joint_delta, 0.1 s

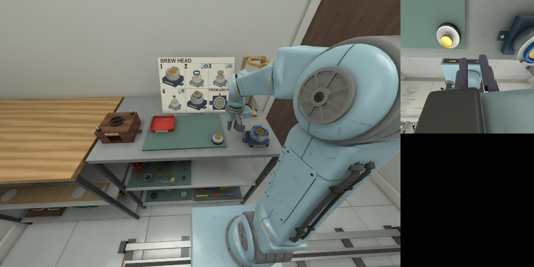R joints 0 6 5 117 -19 68 -28, 432 32 107, 0 1 -100, 25 -97 -1, 20. Torso joints 349. Base. Camera 20 181 516, 68 -3 -73, -4 -100 0

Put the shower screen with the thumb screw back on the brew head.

R459510532500498489524500 B500500500
